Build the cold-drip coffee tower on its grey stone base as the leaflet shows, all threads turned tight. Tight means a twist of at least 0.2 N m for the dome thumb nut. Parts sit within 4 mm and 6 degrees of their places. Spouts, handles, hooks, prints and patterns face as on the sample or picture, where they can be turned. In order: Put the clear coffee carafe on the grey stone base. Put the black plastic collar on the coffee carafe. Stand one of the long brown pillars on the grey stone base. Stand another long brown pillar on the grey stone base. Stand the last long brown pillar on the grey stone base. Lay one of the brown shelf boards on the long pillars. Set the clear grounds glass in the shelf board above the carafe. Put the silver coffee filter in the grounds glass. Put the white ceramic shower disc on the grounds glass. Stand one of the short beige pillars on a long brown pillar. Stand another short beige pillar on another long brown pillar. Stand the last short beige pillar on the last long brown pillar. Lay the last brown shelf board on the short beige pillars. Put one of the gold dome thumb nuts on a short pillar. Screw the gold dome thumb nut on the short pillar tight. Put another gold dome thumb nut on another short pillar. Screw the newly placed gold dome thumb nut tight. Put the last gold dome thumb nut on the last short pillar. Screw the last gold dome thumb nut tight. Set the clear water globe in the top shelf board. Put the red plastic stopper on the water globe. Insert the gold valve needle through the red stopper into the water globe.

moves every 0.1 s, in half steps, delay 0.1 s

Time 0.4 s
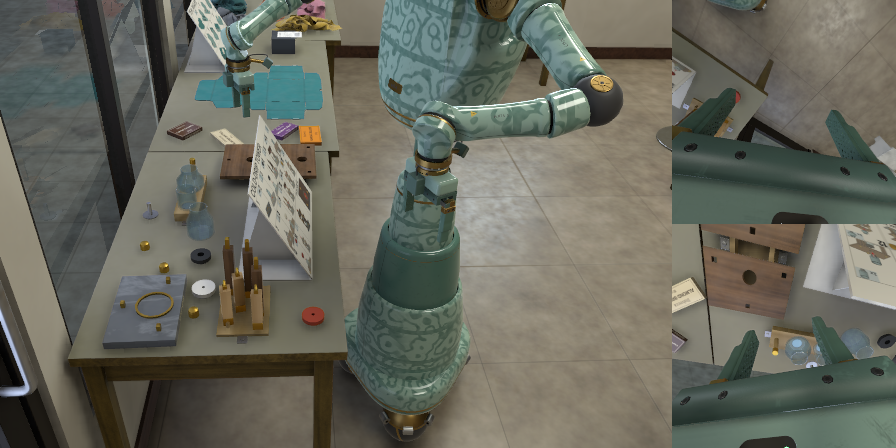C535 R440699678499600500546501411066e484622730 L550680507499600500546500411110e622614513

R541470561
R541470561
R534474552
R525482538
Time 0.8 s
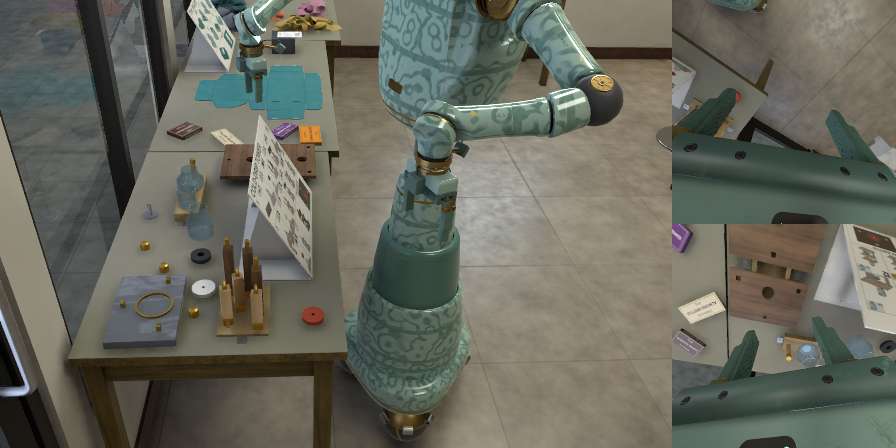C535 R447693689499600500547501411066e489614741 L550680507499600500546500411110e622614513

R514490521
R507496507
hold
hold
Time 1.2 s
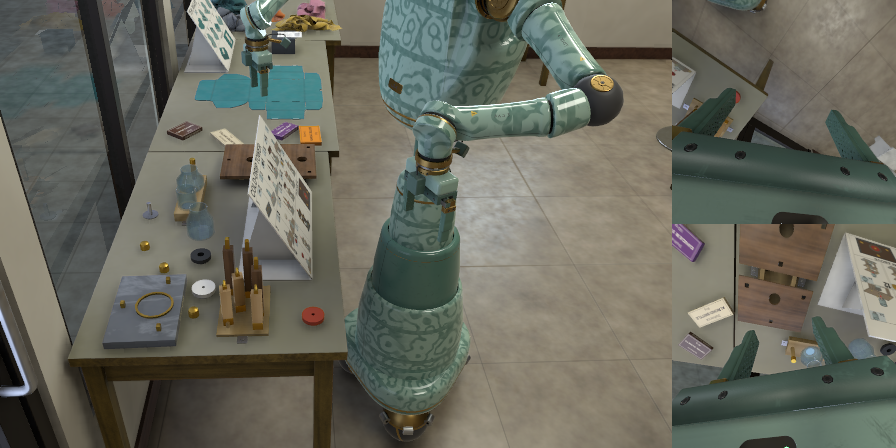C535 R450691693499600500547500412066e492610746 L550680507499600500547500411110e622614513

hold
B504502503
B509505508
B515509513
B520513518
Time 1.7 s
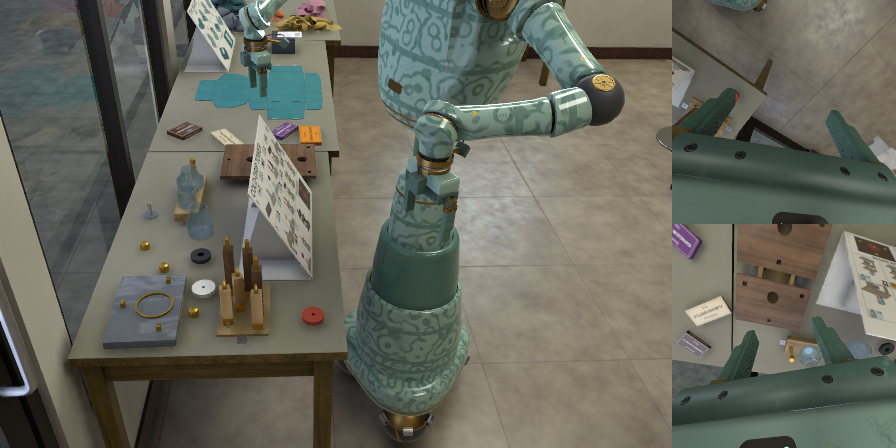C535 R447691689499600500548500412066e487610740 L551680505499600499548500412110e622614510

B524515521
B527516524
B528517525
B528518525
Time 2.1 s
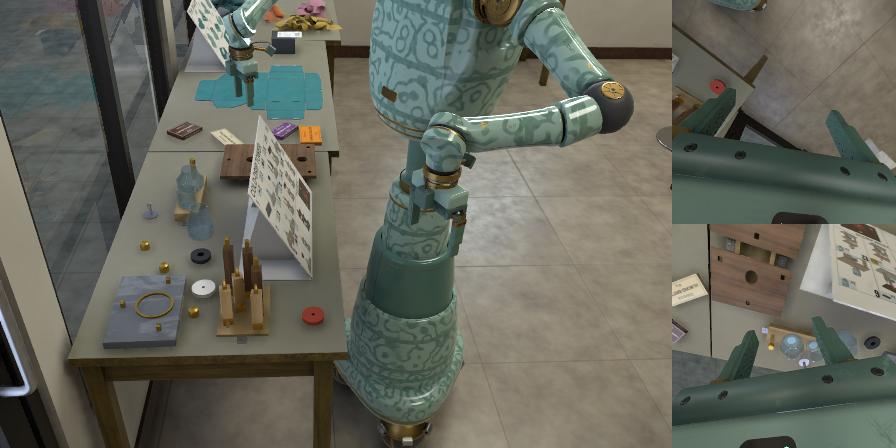C535 R439691672500600500553500415066e477610727 L553680494499600499553500415110e624614505

B527517524
B525515522
B522513519
B517510515
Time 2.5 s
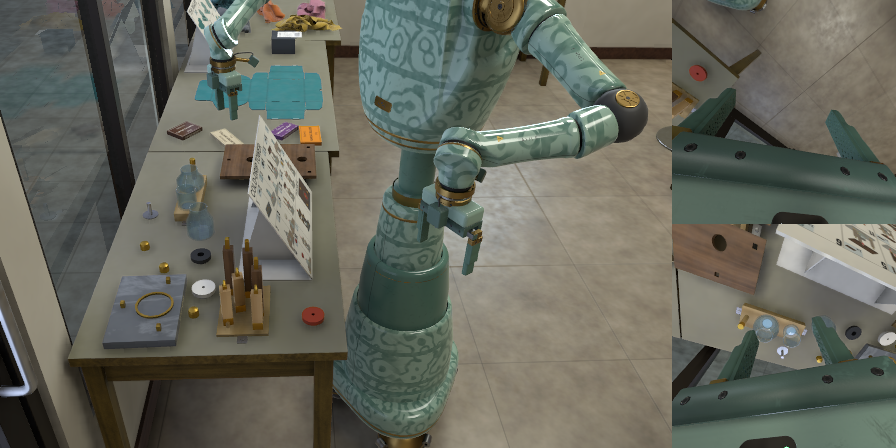C535 R429691647500600500559501420066e462610704 L557680479500600500559500420110e627614495

B511507510
B505503505
B503502503
B506503505
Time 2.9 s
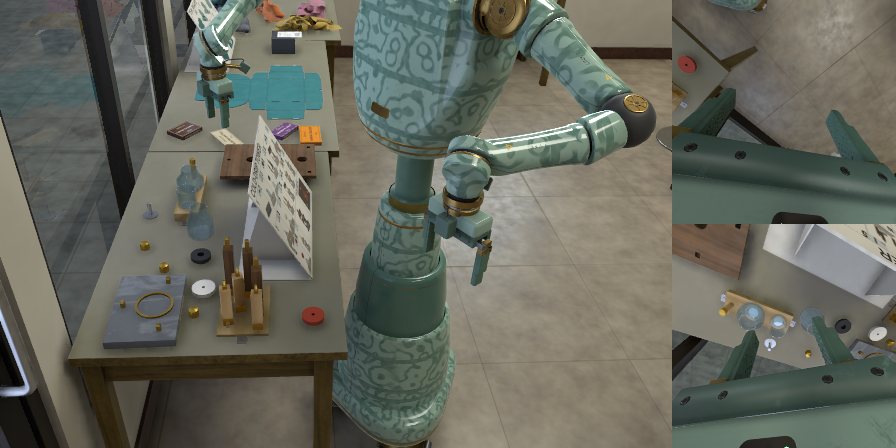C535 R427691639500600500562501421066e459610699 L558680474500600500561500421110e628614493

B512505510
B518506514
B523508518
L499500497 B526510520
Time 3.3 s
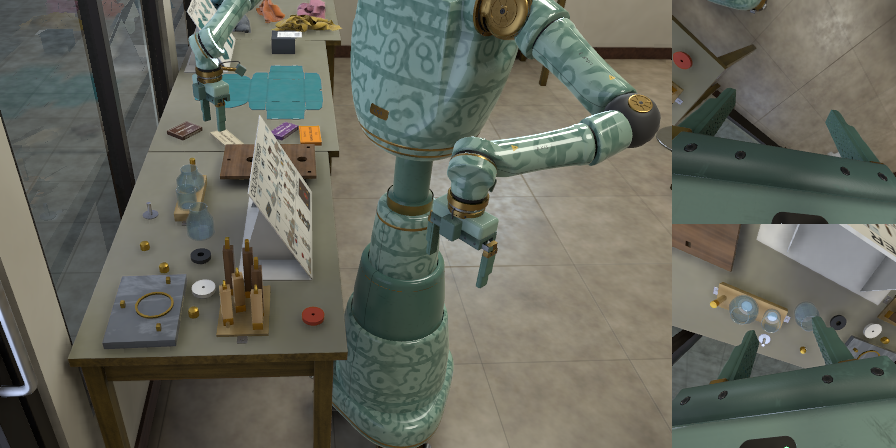C535 R424691632499600500564500423066e454610692 L560680471499600499564500423110e629614491

B528512522
R502498501 B529512523
B529511524
B528511523
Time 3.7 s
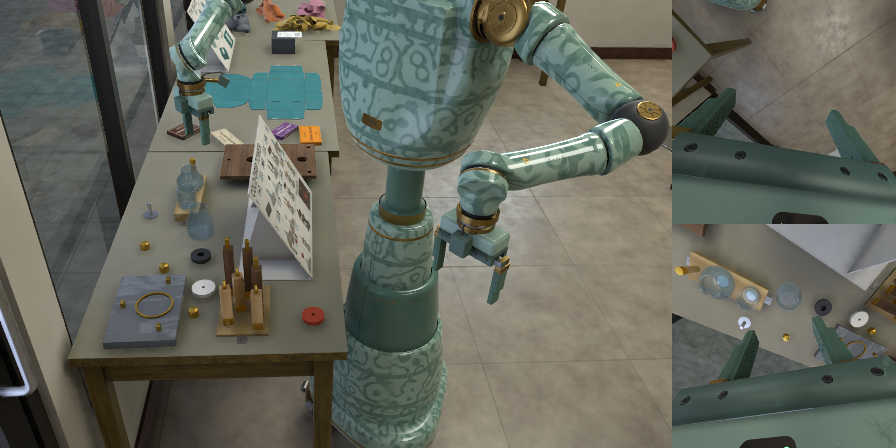C535 R416691612500600500569500427066e442610673 L563680459500600499568500427110e630614484

B525510520
B522509517
B517507514
B512505510
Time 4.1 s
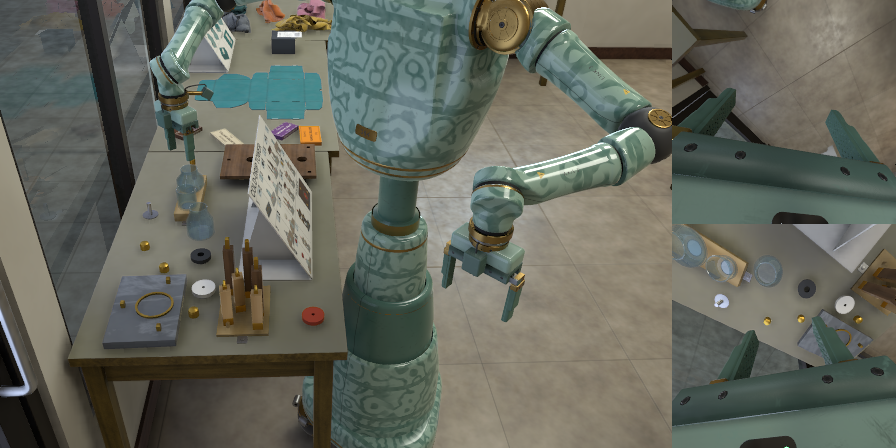C535 R409691590500600500573500432066e431610653 L566680448500600499573500432110e632614477

B506502505
hold
hold
hold
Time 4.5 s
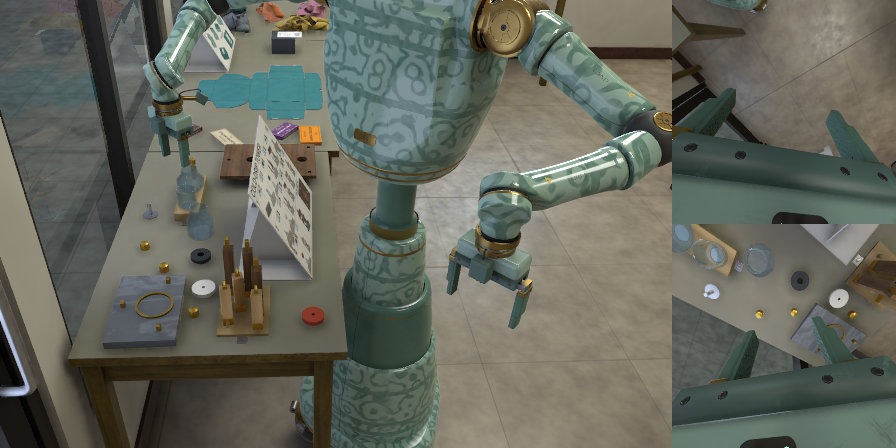C535 R408691586500600500574500433066e430610650 L567680446500600499574500433110e632614477

hold
hold
hold
hold
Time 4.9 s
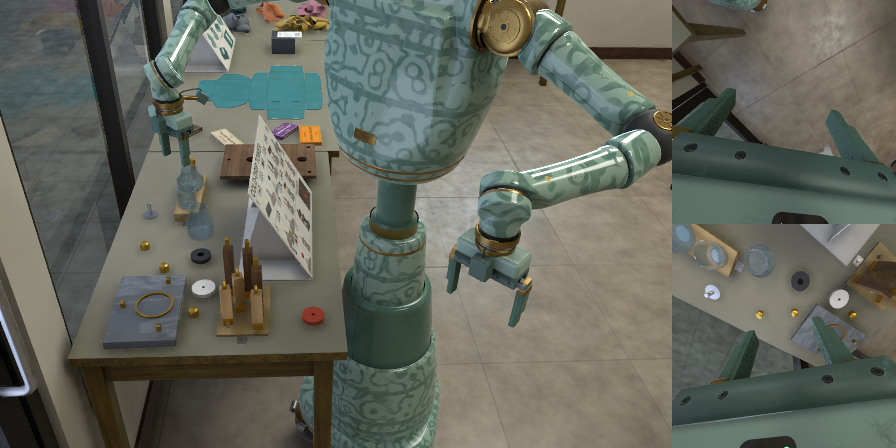C535 R408691586500600500574500433066e430610650 L567680446500600499574500433110e632614477

hold
R500502500 L500502500
R500510500e500512500 L500512500e500502496
R500524500e502526501 L500524500e500508493
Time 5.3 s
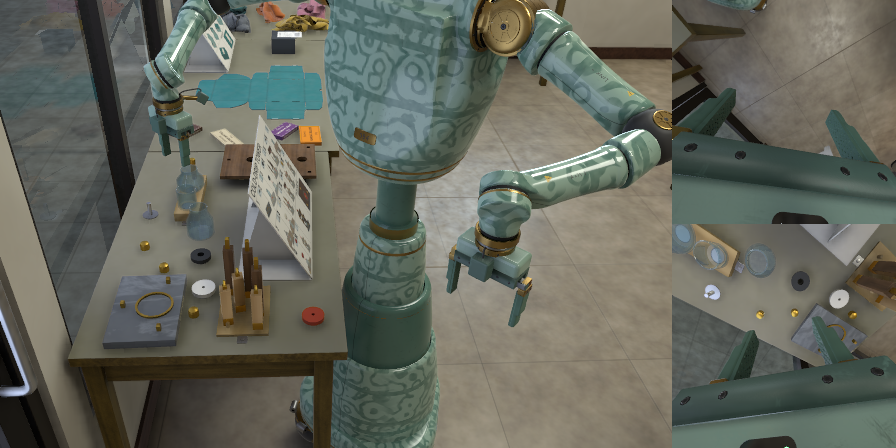C535 R408692587500600500574500433066e430611650 L567681447500600499574500433110e632614476

R500536500e500538500 L500534500e500518493
R500544500e500544500 L500544500e499528494
R502552501e501548498 L500550500e498536496
R502542501e500542500 L500542500e499534497
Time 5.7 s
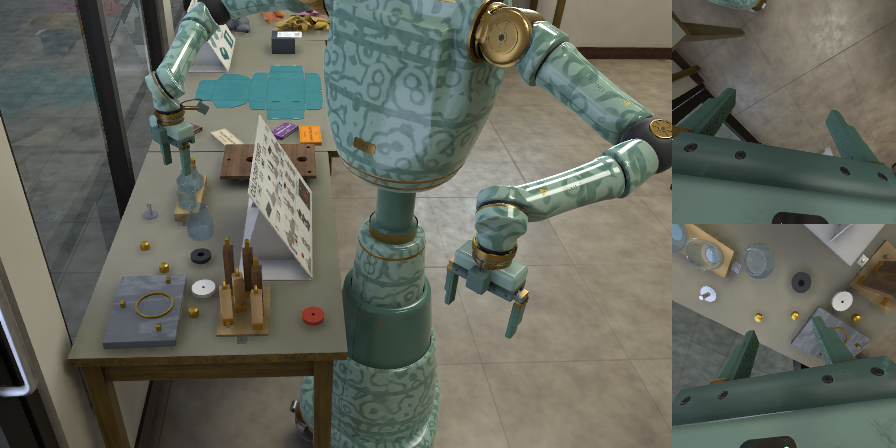C535 R408700587500600500574500433066e430620650 L567690447500600499574500433110e632620475

R500538500e500540500 L502540501e499532497
R500538500e498538499 L502538501e499532497
R500536500e498536499 L500534500e500532496
R500536500e499538502 L500536500e500532496
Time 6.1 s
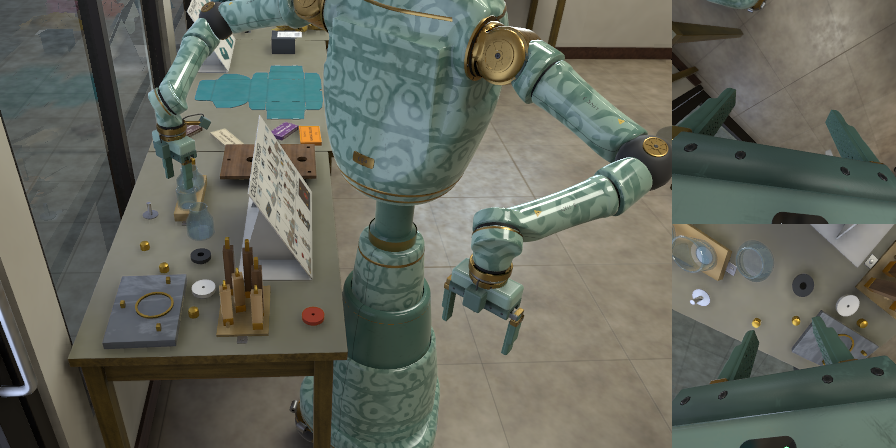C535 R409710587500600500574500433066e430628650 L567699447500600499574500433110e632627475

R499540502e499542502 L500540500e500534496
R501544503e498544499 L500544500e499538497
R502542501e498542499 L502542501e499538497
R500542500e498542499 L502542501e499536497
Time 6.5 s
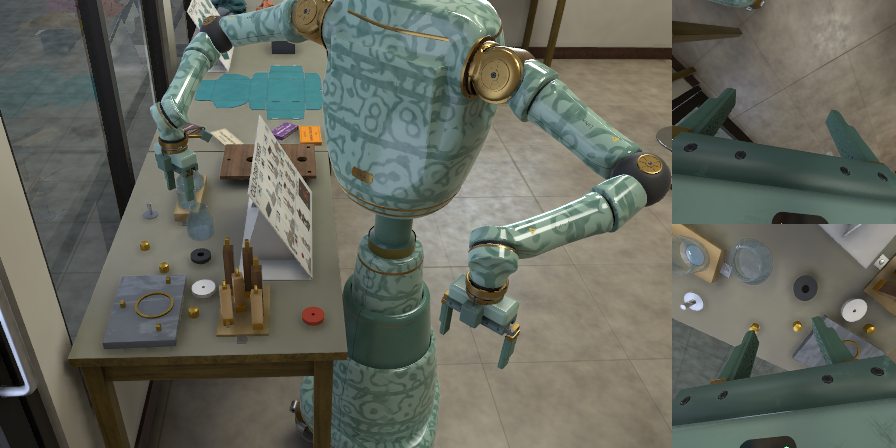C535 R408719587500600500574501433066e430638650 L567708446500600499574500433110e632635474

R500540500e498540499 L500540500e499534494
R500540500e498540499 L500540500e499534494
R500540500e498540499 L500540500e499534494
R500536500e497536501 L500534500e500530496
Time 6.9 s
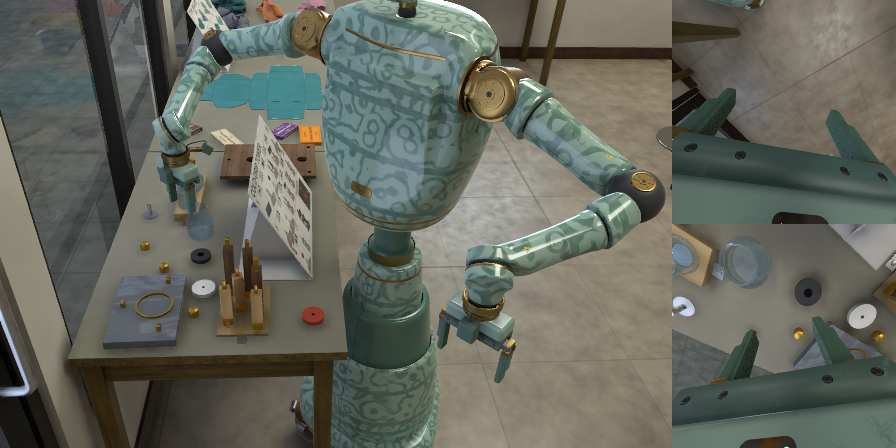C535 R408727587500600500574501433066e429644650 L567716447500600499574500433110e632641473

R500526500e496532502 L500526500e500524496
R502514501e498520503 L502516501e502514497
R502504501 L502504501
hold
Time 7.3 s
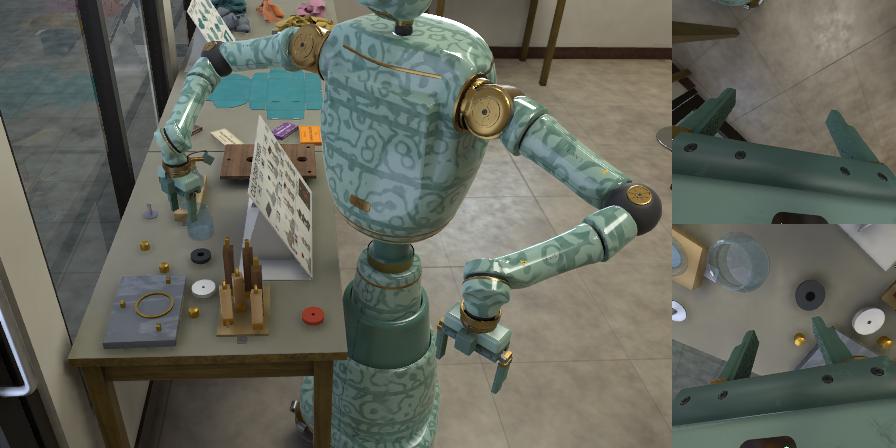C535 R408733587500600500574500433066e429651651 L567722446500600499574500433110e632646472

hold
hold
hold
R504496521
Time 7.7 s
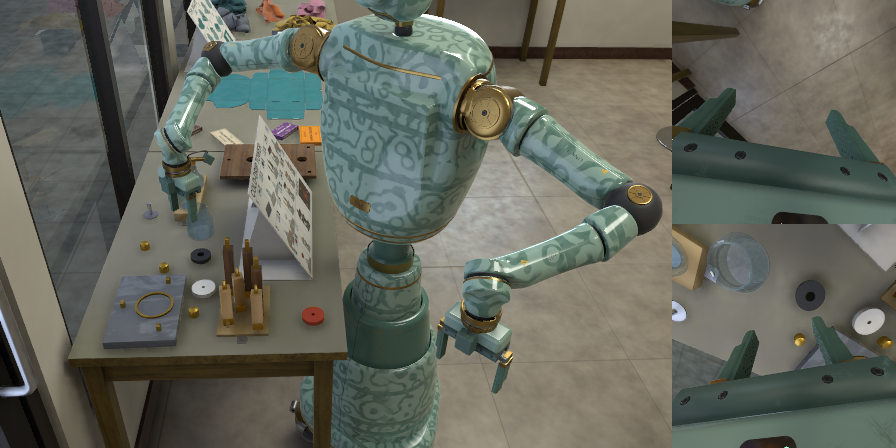C535 R408733587500600500574500433066e429651651 L567722446500600499574500433110e632646472

R510490544
R516486566
R517486579
R516494573
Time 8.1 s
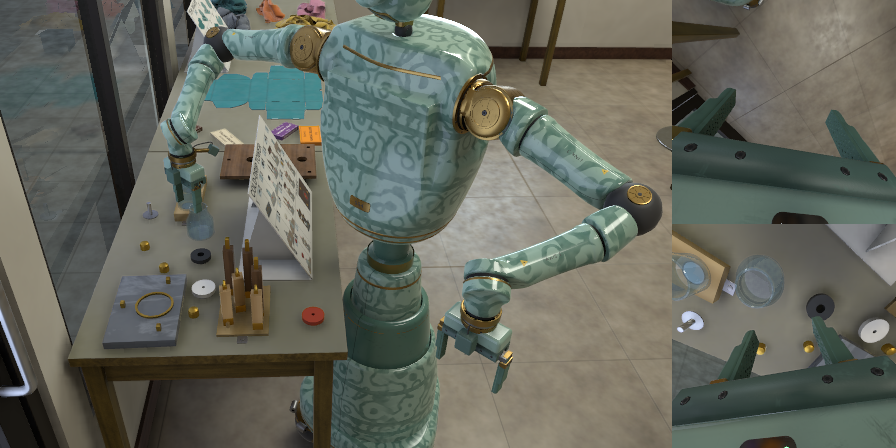C535 R411730600499600500574501433066e431638659 L567722447500600499574500433110e632646472

R513508559501502498500
R507522537
R503526518
R501520506
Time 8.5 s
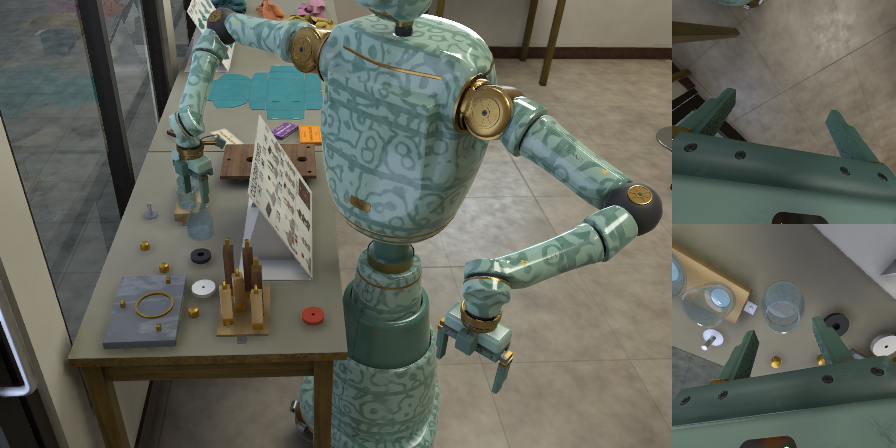C535 R413733608500600500574500432066e433633661 L567722447500600499574500433110e632646472

hold
hold
hold
R500518500498500499500
R501536498
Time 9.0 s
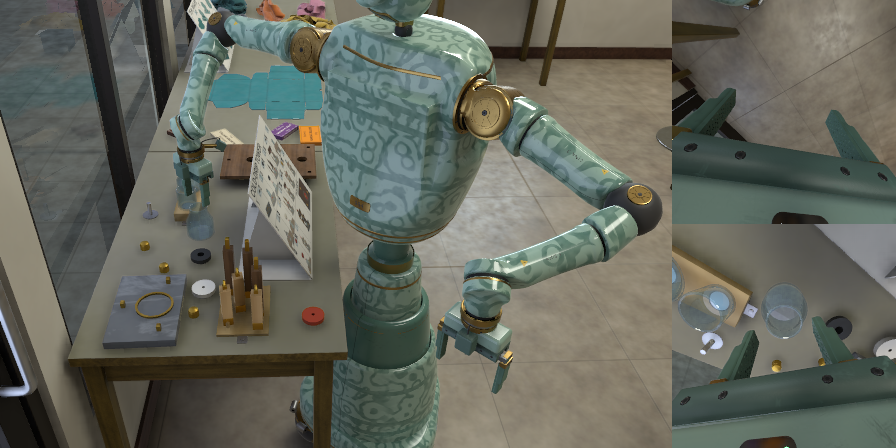C535 R413735608500600500574500433066e432635661 L567722447500600499574500433110e632646472

R503540499
R502532501
R502518501
hold
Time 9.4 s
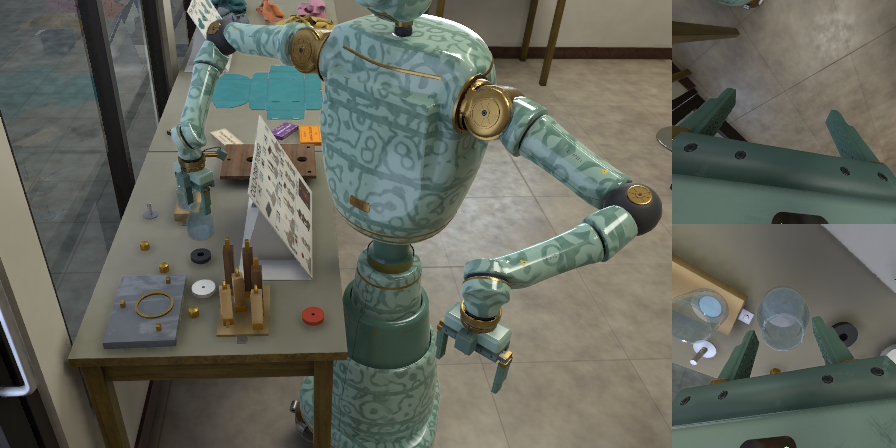C535 R413743608501600500574500433066e432640659 L567722447500600499574500433110e632646472

hold
hold
R500498500500500500460
R500498500500500500460
R500500500500500500460
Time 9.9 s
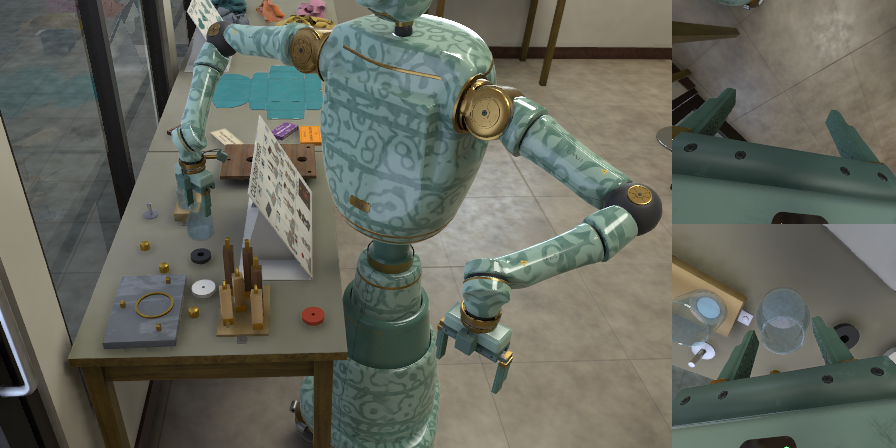C535 R413743608500600500574500433061e432640659 L567722447500600499574500433110e632646472

R500500500500500500490
R500492500500500500490
R500480500500500500490
R498468492499496502500
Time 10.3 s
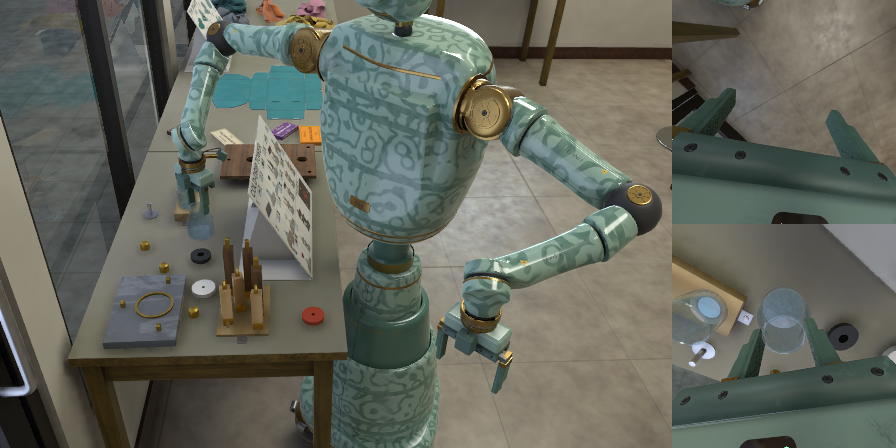C535 R413741608501600500574500433049e432639660 L567722447500600499574500433110e632646472

R496458476500490500500
R492458453500484500500
R486466423500478500500
R483474405500474500500
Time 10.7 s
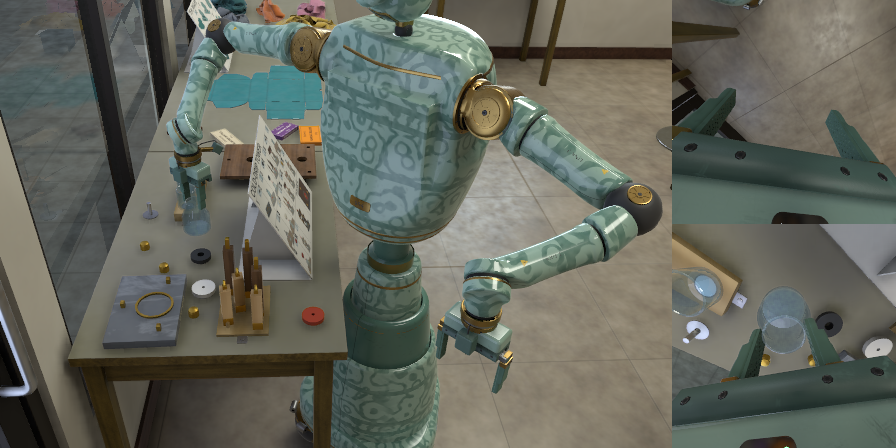C535 R412734601500600500580500440049e432639659 L567722447500600499574500433110e632646472

R481482397500472500500
R482486395499470502500
R482486395499468502500
R482486395499468502500
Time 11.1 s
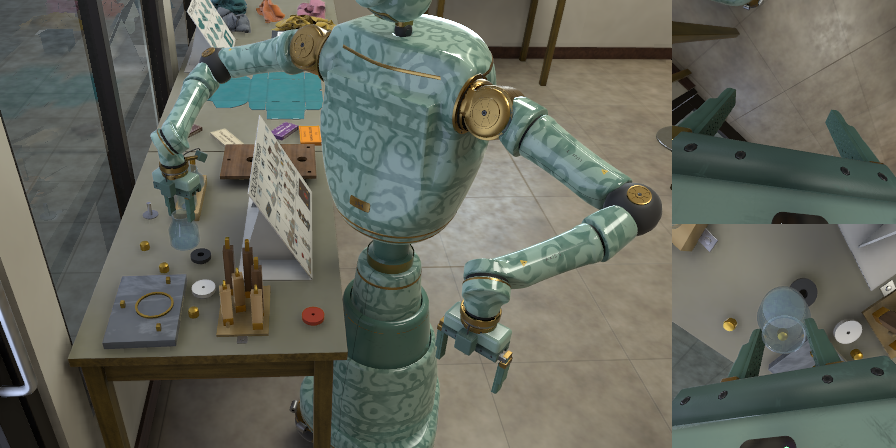C535 R408730578501600500591500458049e428654647 L567722447500600499574500433110e632646472

R482486395499468502500
R482486395499470502500
R482486395500470500500
R484486396500470500500
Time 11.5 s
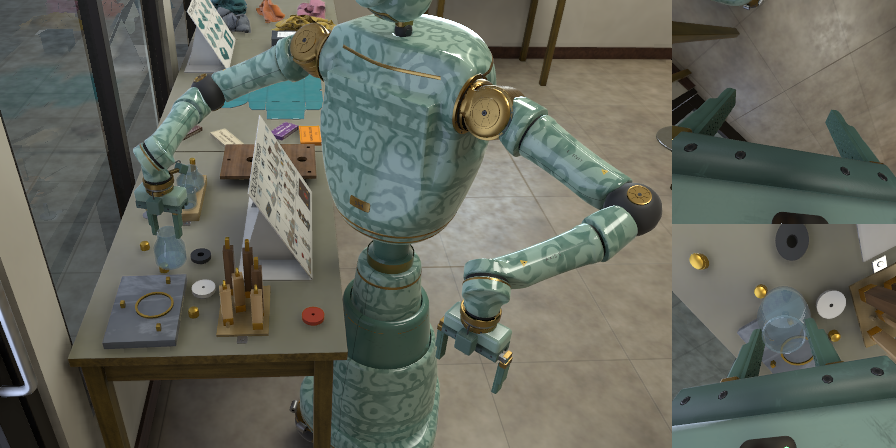C535 R403727553501600501599499484049e425665621 L567722447500600499574500433110e632646472

R484488396499472502500
R483498405499474502500
R487510419499478502500
R490522444499486502500
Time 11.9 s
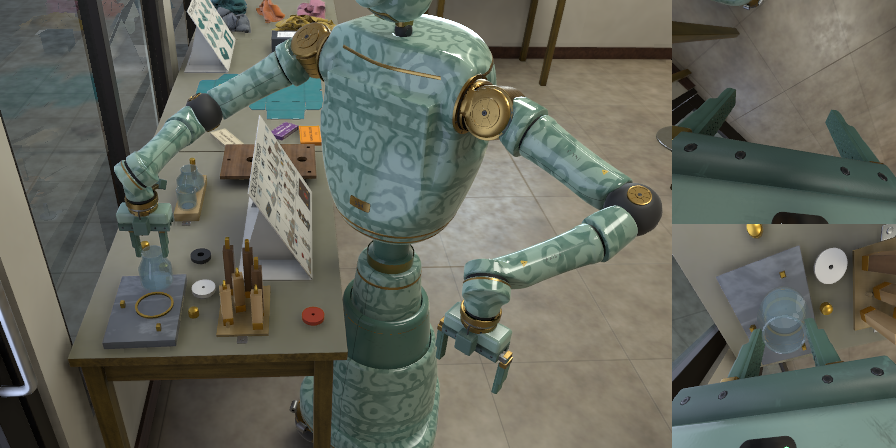C535 R400726534501600501600499502049e425667603 L567722446500600499574500433110e632646472

R495530474499492502500
R497528493499496502500
hold
hold
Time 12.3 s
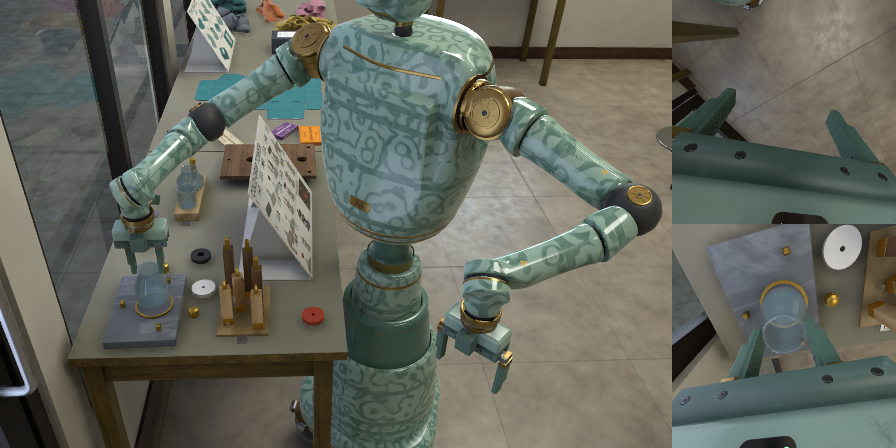C535 R399732528500600501600500508049e429669593 L567722447500600499574500433110e632646472

hold
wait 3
R501498503
hold
hold
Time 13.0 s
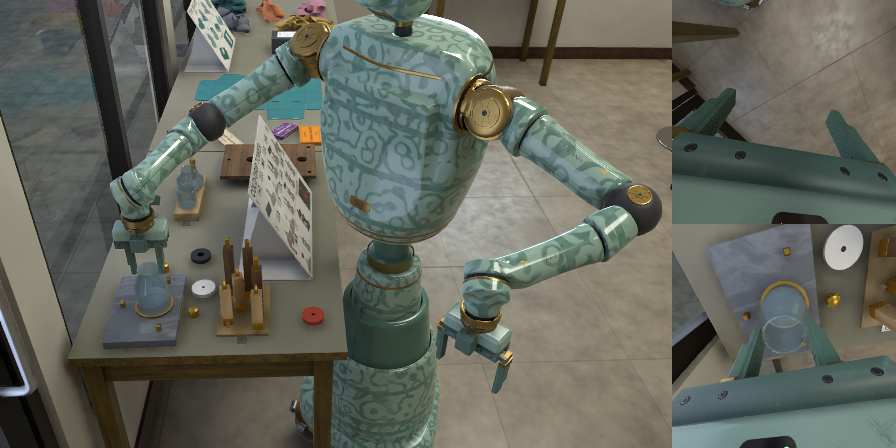C535 R399732528500600501600500507049e428669594 L567722446500600499574500433110e632646472

hold
R500500500
R501504498
R501508498
R501510498
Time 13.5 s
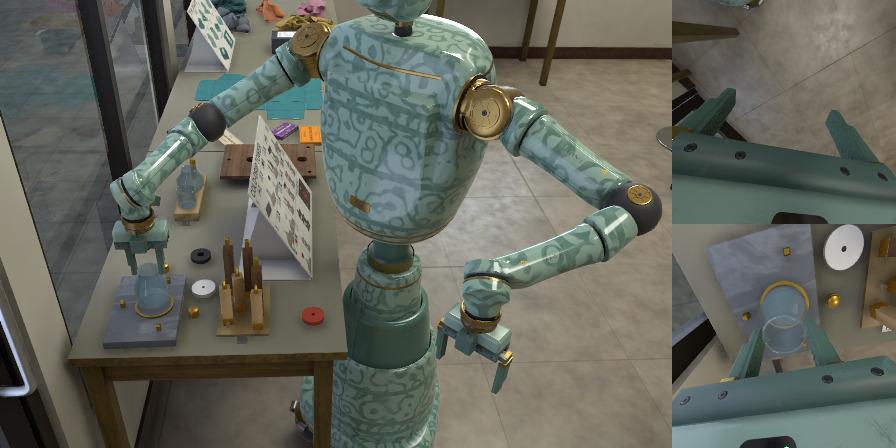C535 R399733528500600501600500507049e429669593 L567722446500600499574500433110e632646472

R501508498499500497500
R501508498
R501508498
R501508498
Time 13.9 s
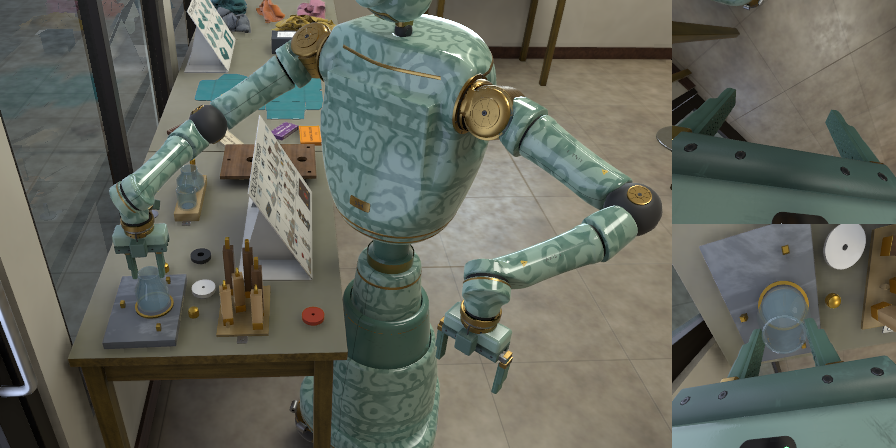C535 R399735528501600501600499507049e430670592 L567722446500600499574500433110e632646472

R500508500
R500508500
R500510500
R502510501
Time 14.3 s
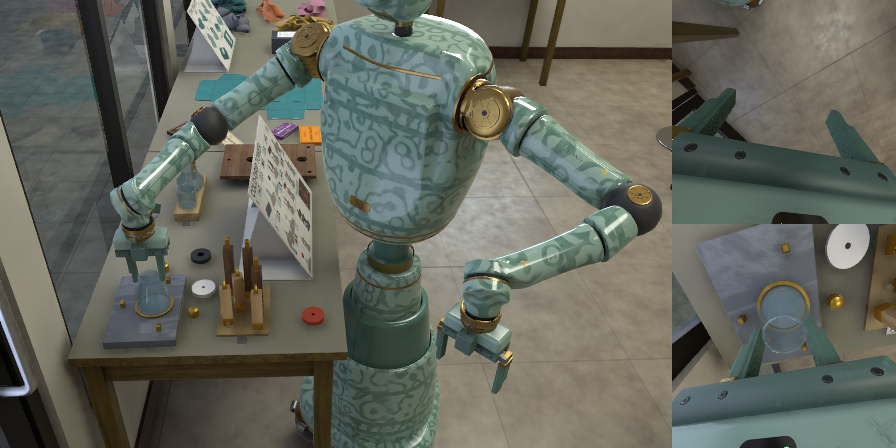C535 R399737528501600501600499508049e430670591 L567722446500600499574500433110e632646472

R500498500
hold
R500498500
hold
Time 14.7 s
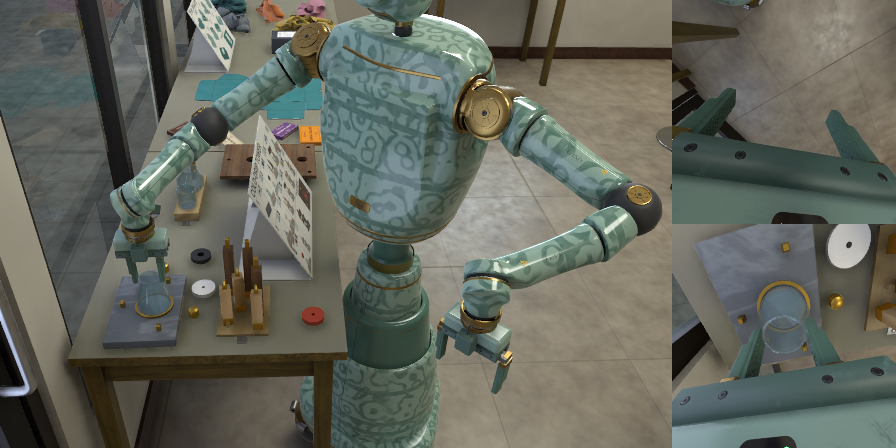C535 R399738527501600501600499507049e430670591 L567722446500600499574500433110e632646472

hold
hold
R499498502500500500521
hold
